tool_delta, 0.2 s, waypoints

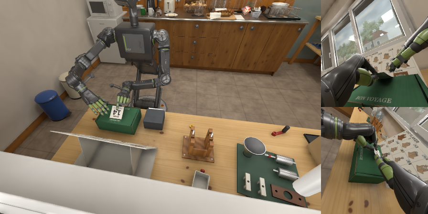R -410 659 651, 8 100 -3, 80 -8 -60, 29, tips 56 104 74, 27 143 97, 4 153 102, -18 144 98, -40 123 85. L -276 630 618, -18 47 -86, -26 83 50, 0, tips 14 -40 124, 17 -48 125, 7 -45 63, -10 -43 56, -22 -42 51. Base. Camera 756, -1 71 70, 100 2 0

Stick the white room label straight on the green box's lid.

R513527511500500500501t500500500i500499501m501499501r500500500l500499500 L496511503t508478491i504519491m500500500r500500501l500500500
